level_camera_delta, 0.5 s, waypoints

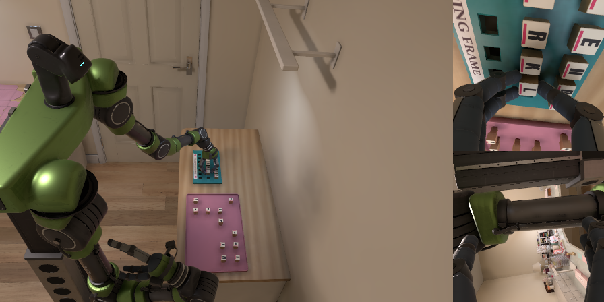R -202 829 428, -97 11 22, 10 99 -3, 126, tips 0 -75 146, 12 74 147, -12 74 147. L 28 1371 1261, -1 97 -24, 100 3 8, 17, tips 0 17 144, 12 -17 146, -12 -17 146. Base. Camera 1410, 7 69 72, 100 -10 0

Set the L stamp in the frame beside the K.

R500500500500500500500 L500502500500500500485t500497499i500504499m500503499 B500500500
